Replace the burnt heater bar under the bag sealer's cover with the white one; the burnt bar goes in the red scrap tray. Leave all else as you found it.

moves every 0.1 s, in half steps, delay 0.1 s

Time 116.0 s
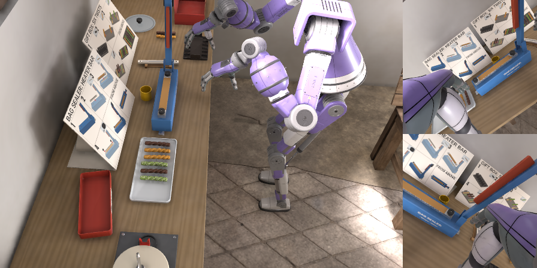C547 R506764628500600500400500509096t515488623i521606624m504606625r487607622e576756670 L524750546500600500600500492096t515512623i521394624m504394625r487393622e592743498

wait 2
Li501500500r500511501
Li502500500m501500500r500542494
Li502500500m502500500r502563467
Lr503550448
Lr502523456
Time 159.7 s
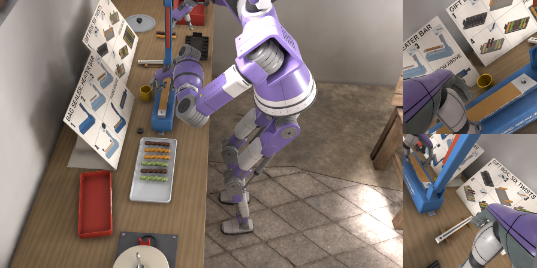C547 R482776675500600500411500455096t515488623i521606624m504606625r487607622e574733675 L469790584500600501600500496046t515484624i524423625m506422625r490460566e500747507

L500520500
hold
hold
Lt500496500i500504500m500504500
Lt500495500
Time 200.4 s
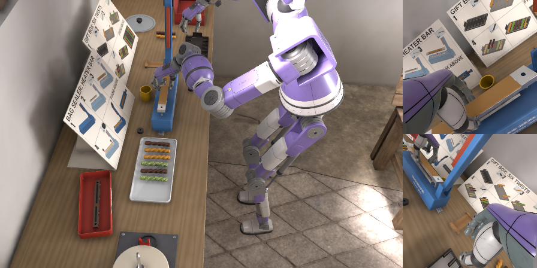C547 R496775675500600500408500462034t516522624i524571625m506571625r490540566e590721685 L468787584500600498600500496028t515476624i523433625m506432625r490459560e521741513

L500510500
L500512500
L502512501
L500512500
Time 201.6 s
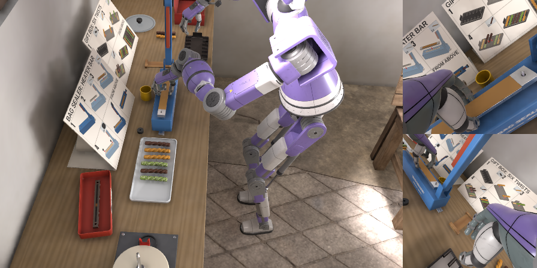C547 R496774675500600500408500462034t516522624i524571625m506571625r490540566e590721685 L468794584500600498600500496028t514476625i523433625m506432625r490458559e523743514

hold
Lt500495499i500502500
Lt500498500i500501500m500501500
Lt500501500i500499500m500499500
Lt500501500i500499500m500499500
Lt500502500i500498500m500498500
Lt500503500i500497500m500497500
Lt500505500i500495500m500495500r500500501
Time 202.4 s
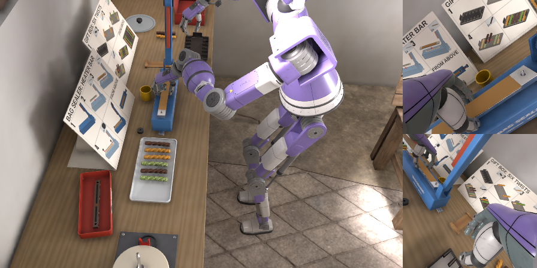C547 R496775675500600500408500462034t516522624i524571625m506571625r490540566e590721685 L469794584500600498600500496032t514478625i523431626m506431626r490458559e523744514

Lt501503500r500501504
Lr500501505
Lr500501505
Lr500501503
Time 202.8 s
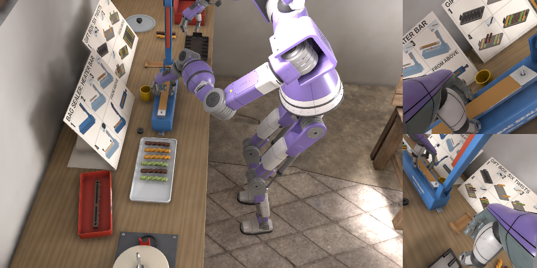C547 R496774675500600500408500462034t516522624i524571625m506571625r490540566e590721685 L469794584500600498600500496040t515481625i524426626m506426626r490459562e523744514

Lr500501502
L500496500t500499500
L502476501e491488495
L503454505503500500500e485482496
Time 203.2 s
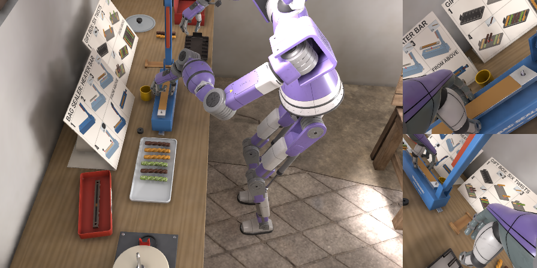C547 R496775675500600500408500462034t516522624i524571625m506571625r490540566e590721685 L469793584500600498600500496040t515481625i524426626m506426626r490460566e523743514

L518448526506500500500
L535454551508500499500
L553474574513500498500
L558492583514500499500
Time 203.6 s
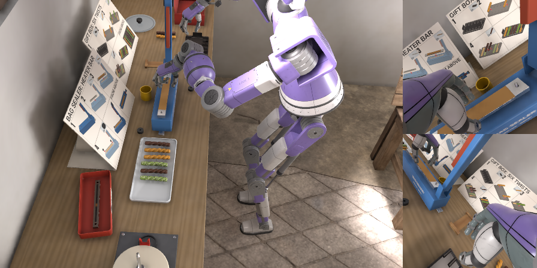C547 R496774675500600500408500462034t516522624i524571625m506571625r490540566e590721685 L472784589500600502600501496039t515481625i524426626m506426626r490460566e522741515

L559504582514500499500e514514551
L560512577511500499500e502498544
L559528560511500499500e495490530
L553544540510500501500e503500515
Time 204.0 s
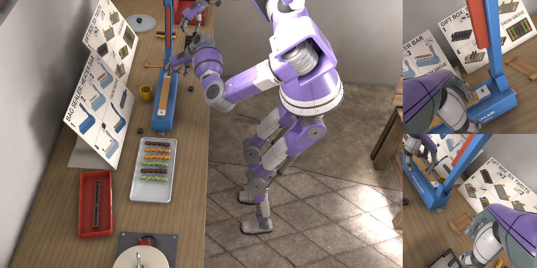C547 R496775675500600500408500462034t516522624i524571625m506571625r490540566e590721685 L485784606501599511600500496039t515481625i524426626m506426626r490460566e524744525

L540556515508500499500e516516500
L530556499
L522548490
L516540490501500498500
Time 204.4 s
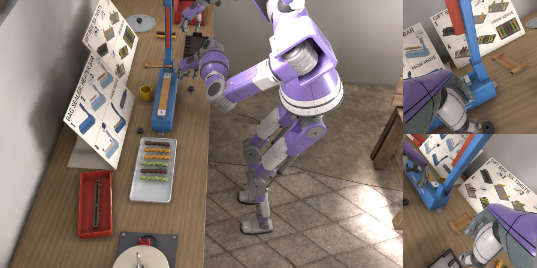C547 R496774675500600500408500462034t516522624i524571625m506571625r490540566e590721685 L493794611500599517600500496039t515481625i524426626m506426626r490460566e526746526

L508524494
hold
hold
L500500500
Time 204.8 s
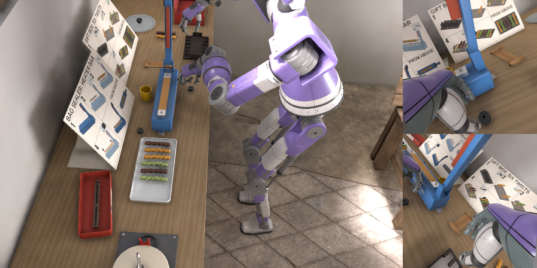C547 R496774675500600500408500462034t516522624i524571625m506571625r490540566e590721685 L496800610501599517600500496039t515481625i524426626m506426626r490460566e528748525

L500502503
L501518511
L504534520
L504544517
L504542511e510506516
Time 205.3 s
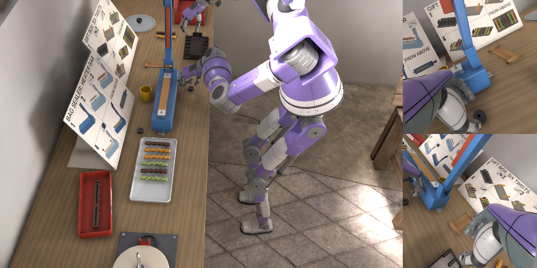C547 R496775675500600500408500462034t516522624i524571625m506571625r490540566e590721685 L496804613501599517600499496039t515481625i524426626m506426626r490460566e530749528

L500534503
L499524502
L500516500
hold
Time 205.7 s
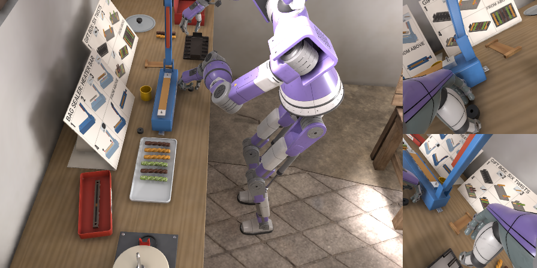C547 R496774675500600500408500462034t516522624i524571625m506571625r490540566e590721685 L496811614501599517600499496039t515481625i524426626m506426626r490460566e532750530

hold
Lt500496500i500504500m501503500
Lt500494500i500506500m500505500
Lt500494500i500506500m500505500
Lt500494500i500506500m500505500
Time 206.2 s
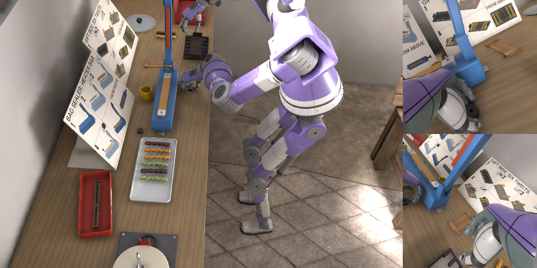C547 R496775675500600500408500462034t516522624i524571625m506571625r490540566e590721685 L496811614501599517600500496033t515477625i524429626m506428625r490460566e532750530

Lt500495500i500506500m500505500
Lt500495500i500506500m500505500
Lt500497500i500502500m500505500
Lt500500499i500501499m500502500
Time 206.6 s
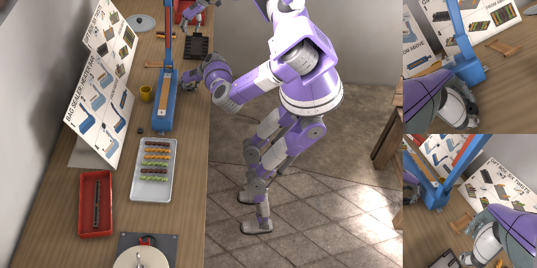C547 R496774675500600500408500462034t516522624i524571625m506571625r490540566e590721685 L496811614501599517600500496022t515472625i524436626m506434625r490460566e532750530

Lt500493498i500505499m500502499
Lt501487496i499507498m500504498r500500498
L502498501t501484496i499508498m500505498r500500497
L502478501t502485496m500506498
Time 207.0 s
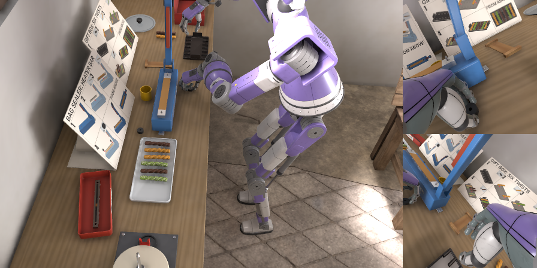C547 R496775675500600500408500462034t516522624i524571625m506571625r490540566e590721685 L496811614501599517600500496020t515471624i524437626m506435625r490460565e532750530

L499454502r500500497
L492430501r500500497
L484416500e468472494
L473408501m499506498r500500497e463464497
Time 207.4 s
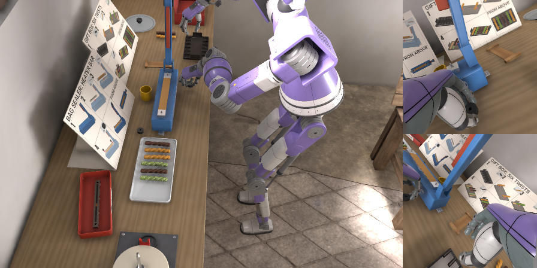C547 R496774675500600500408500462034t516522624i524571625m506571625r490540566e590721685 L496803614501598517600500496019t515470624i524437626m507435625r490460561e530749529

L460412500e456452499
L449436496500500500500i498508498r500499497e456448497
L435456490e461454493
L430484483e472464490
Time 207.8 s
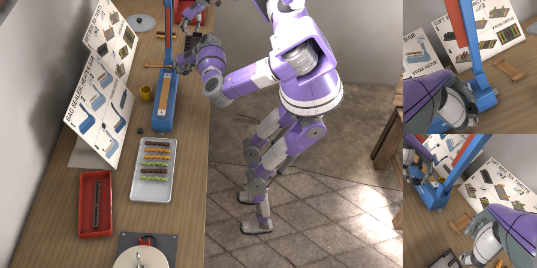C547 R496774675500600500408500462034t516522624i524571625m506571625r490540566e590721685 L489786614501598518600500496019t515470624i524437626m506435625r490460558e522740528

L436500483r500499499e474464491
L445506485e480472493
L454506487e490484497
L461504490r499499499e496492499
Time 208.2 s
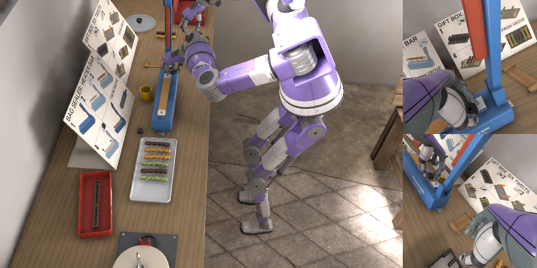C547 R496775675500600500408500462034t516522624i524571625m506571625r490540566e590721685 L475785610501598517600500496019t515470624i524437626m506435625r490458556e516733526

L470502493
L485504496
L496500499
hold
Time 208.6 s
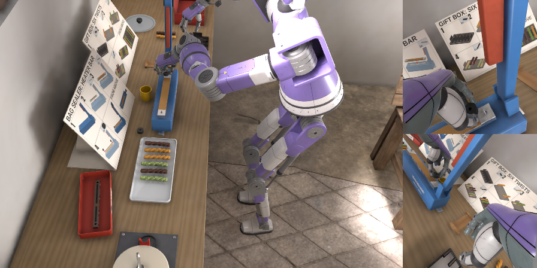C547 R496775675500600500408500462034t516522624i524571625m506571625r490540566e590721685 L469785609501598517600500496019t515470624i524437626m506435625r489457555e515732526

hold
L500502503
L502502507
L502502510
L502500510
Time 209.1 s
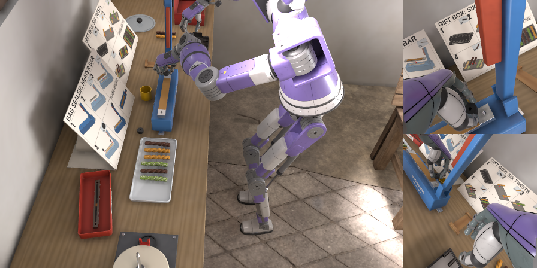C547 R496774675500600500408500462034t516522624i524571625m506571625r490540566e590721685 L469785610501598517600500496019t515470624i524437626m506435625r489457555e516732528

L502500510
L502500510
L504502511
L504502511
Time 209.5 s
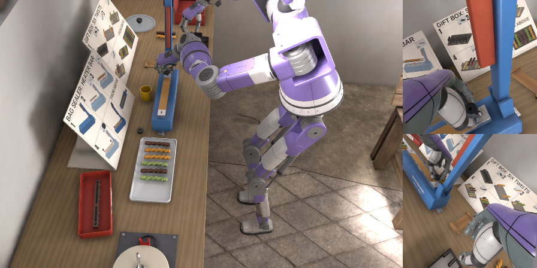C547 R496774675500600500408500462034t516522624i524571625m506571625r490540566e590721685 L470785612501598517600500496019t515470624i524437626m506435625r489457555e516732529

L502502510
L502502510
L502502510
L502506507t503487497
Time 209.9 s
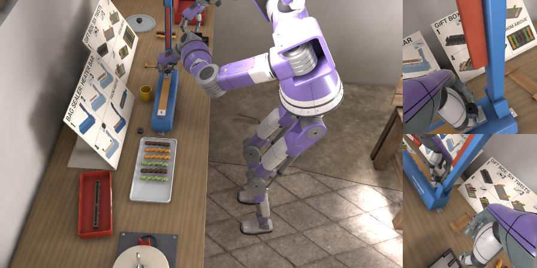C547 R496774675500600500408500462034t516522624i524571625m506571625r490540566e590721685 L470786614501598517600500496019t515470624i524437626m506435625r489457555e517732531

L500508503
L500510500
L500510500
L500512500
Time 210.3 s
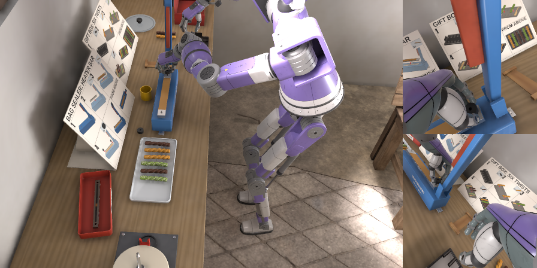C547 R496774675500600500408500462034t516522624i524571625m506571625r490540566e590721685 L470788614501598517600500496019t516471625i524437626m506435625r489457555e517732532

L500510500
Lt500487496
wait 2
Lt500493499i499504499m500503499
Lt501500500i500500501m500501500
Lt500501500i500499500m500499500
Lt500501500i500498500m500498500
Lt500502500i500498499m500498500
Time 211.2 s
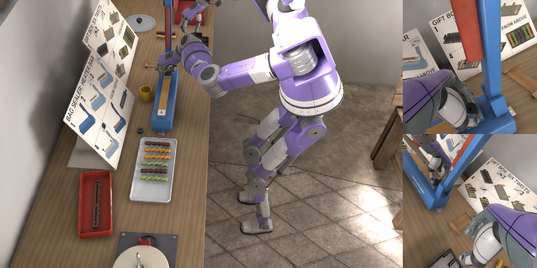C547 R496774675500600500408500462034t516522624i524571625m506571625r490540566e590721685 L470789614501598517600500496021t516472625i524436627m506434625r489457555e518733533

Lt500503500i500497500m500497500
Lt500504500i500494500m500496500r500501504
L500500500t500502500i500496500r500501505
Li500498499m501500500r501501505
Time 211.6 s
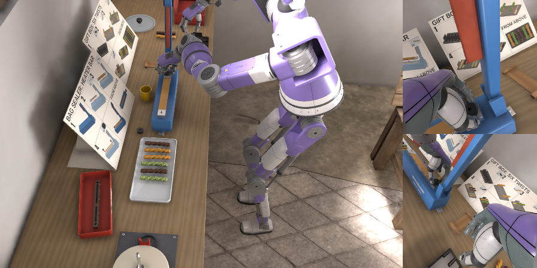C547 R496774675500600500408500462034t516522624i524571625m506571625r490540566e590721685 L471789614501598517600500496028t515475625i524433626m506431625r489458556e518733533

Lr501501506
L498500493
L494498482r500501504
L493498468500498500500
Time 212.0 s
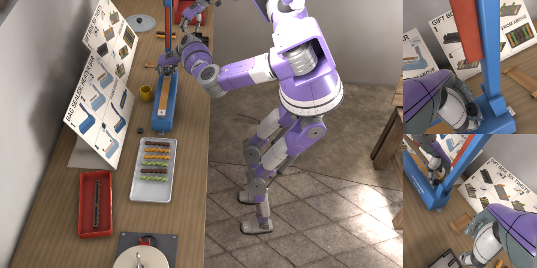C547 R496775675500600500408500462034t516522624i524571625m506571625r490540566e590721685 L470789614501598517600500496030t515476625i524431625m507431625r490459564e518733532

L495498456e492498457
L508502462
L526500485
L531502529
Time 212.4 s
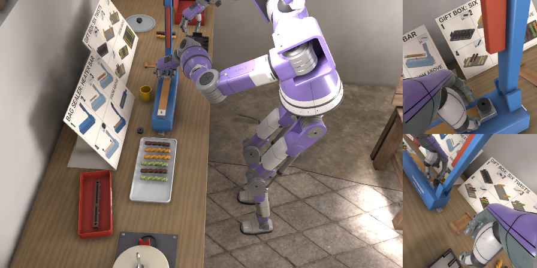C547 R496774675500600500408500461034t516522624i524571625m506571625r490540566e590721685 L470789607500598518600500497030t515476625i524431625m507431625r490460566e516733525

L518500578
L490500589
L458498562i501507499e503474574
L446500496e489480509
